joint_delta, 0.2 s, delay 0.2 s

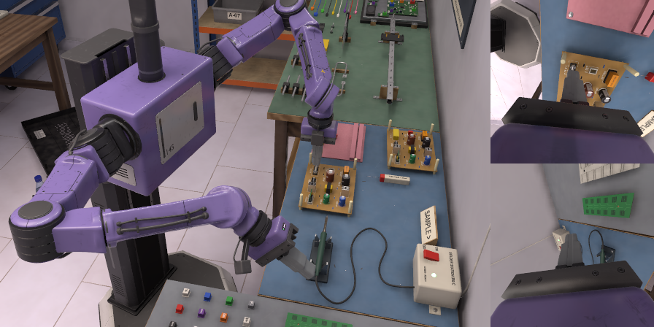R joints 115 70 68 118 52 55 119, 594 -247 953, 74 21 -64, -62 -17 -77, 0. L joints 135 55 42 123 -50 -83 5, 421 226 855, 0 0 -100, 96 27 0, 0. Torso joints 637. Base. Camera 835 -920 1748, -39 70 -60, 87 49 -1

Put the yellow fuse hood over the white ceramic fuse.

R499499500500499500501500 L605645454523544358472526 B500500500
